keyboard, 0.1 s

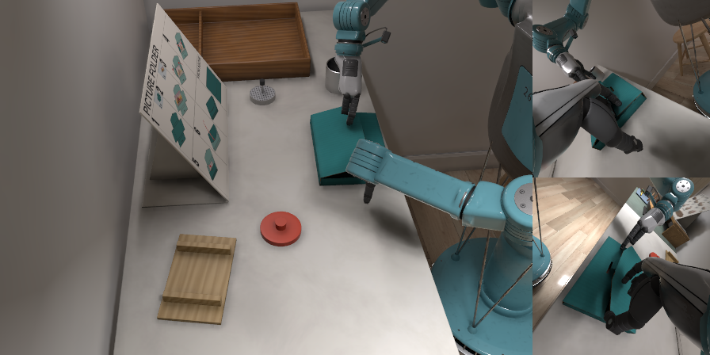R 186 866 1089, 1 100 8, -13 8 -99, 42, tips 15 8 118, 16 87 119, 6 43 74. L 208 895 880, 2 99 14, -15 14 -98, 53, tips 15 0 125, 15 -91 126, 6 -44 74. Base. Camera 931, -1 71 71, 100 2 0

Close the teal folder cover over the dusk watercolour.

R> d1 f1 L> d1 r3 x1 index 1 -1 0
